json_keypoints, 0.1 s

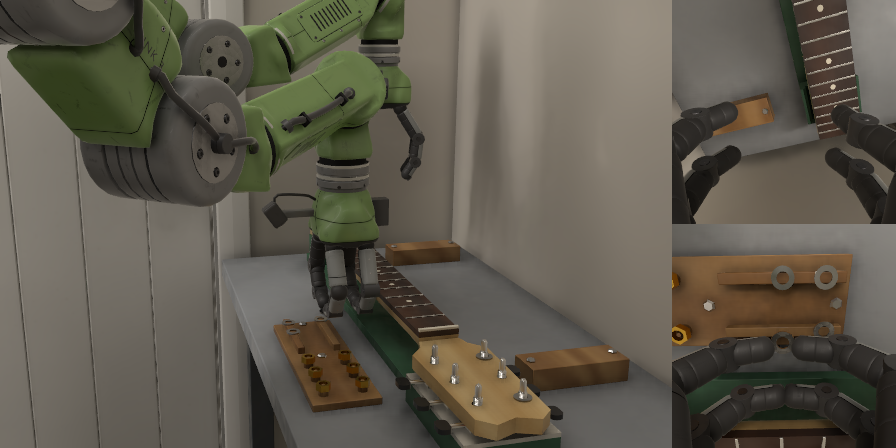R 365 148 894, 0 0 -100, -3 100 0, 10, tips 18 -13 130, 18 13 130, -18 6 129, -18 -6 129. L 482 413 1014, 0 0 -100, -97 26 0, 66, tips 19 41 146, 18 -41 146, -18 -41 146, -18 41 146. Base. Camera 159 -706 1222, 22 94 -24, 97 -23 0
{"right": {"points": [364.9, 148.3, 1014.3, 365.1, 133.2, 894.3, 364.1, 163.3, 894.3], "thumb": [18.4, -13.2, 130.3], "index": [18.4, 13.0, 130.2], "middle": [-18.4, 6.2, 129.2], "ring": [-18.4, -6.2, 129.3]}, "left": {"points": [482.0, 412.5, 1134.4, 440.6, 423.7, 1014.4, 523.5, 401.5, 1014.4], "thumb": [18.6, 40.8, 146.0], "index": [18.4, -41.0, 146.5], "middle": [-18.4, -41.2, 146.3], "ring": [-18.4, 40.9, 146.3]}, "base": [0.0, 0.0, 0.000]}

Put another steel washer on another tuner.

{"right": {"points": [370.7, 133.5, 1040.9, 372.5, 123.5, 920.9, 368.1, 143.0, 920.9], "thumb": [18.4, -9.3, 128.2], "index": [18.4, 7.4, 127.9], "middle": [-18.4, 2.8, 127.3], "ring": [-18.4, -2.8, 127.3]}, "left": {"points": [482.1, 412.4, 1134.3, 440.4, 423.7, 1014.3, 523.9, 401.4, 1014.4], "thumb": [18.6, 40.9, 146.1], "index": [18.4, -41.8, 146.5], "middle": [-18.4, -42.0, 146.3], "ring": [-18.4, 41.8, 146.3]}, "base": [0.2, 0.1, 0.000]}
